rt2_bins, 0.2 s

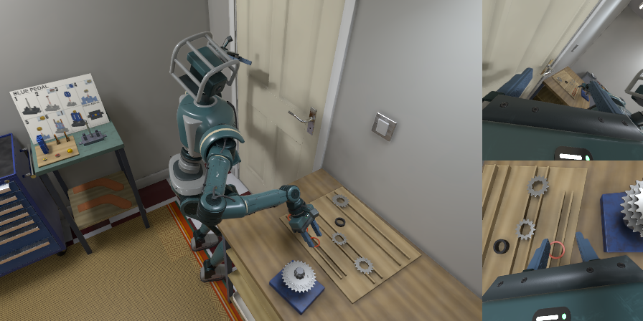R 307 -575 81, 36 -49 -79, -80 -60 0, 50. L 286 310 409, 60 -80 -7, -71 -57 42, 110. Base. Camera -132 -1156 1063, 20 73 -66, 96 -27 -1

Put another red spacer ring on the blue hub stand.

0 139 139 115 128 128 140 139 128 128 128 128 128 128 0 128 128 128
